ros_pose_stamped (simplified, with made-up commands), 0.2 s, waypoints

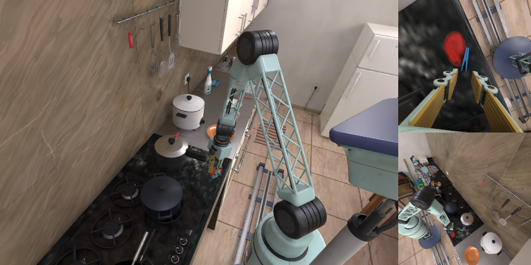R 454 -339 61, 5 7 -100, -82 57 0, 38. Base. Camera 260 617 1160, 24 -73 -64, -93 -37 8
pose: {position: {x: 0.4543, y: -0.3389, z: 0.0608}, orientation: {x: -0.462, y: 0.886, z: 0.021, w: 0.038}}
gripper: {position: 0.0382}
base: {forward: 0.0000, left: 0.0000, turn_left: 0.000}

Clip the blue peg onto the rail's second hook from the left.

pose: {position: {x: 0.4540, y: -0.3413, z: 0.0576}, orientation: {x: -0.455, y: 0.888, z: 0.031, w: 0.056}}
base: {forward: 0.0001, left: -0.0001, turn_left: 0.000}
